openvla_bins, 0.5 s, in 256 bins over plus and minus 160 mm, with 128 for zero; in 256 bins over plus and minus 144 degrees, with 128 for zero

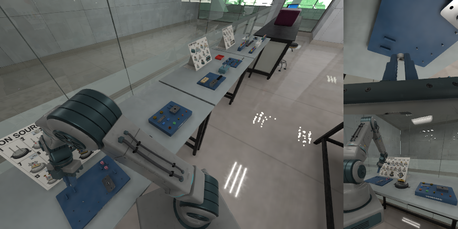R -440 301 548, -5 91 40, 99 9 -7, 12. Base. Camera 697, 0 -70 -71

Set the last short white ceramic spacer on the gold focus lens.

184 72 153 128 115 115 19 128 128 128
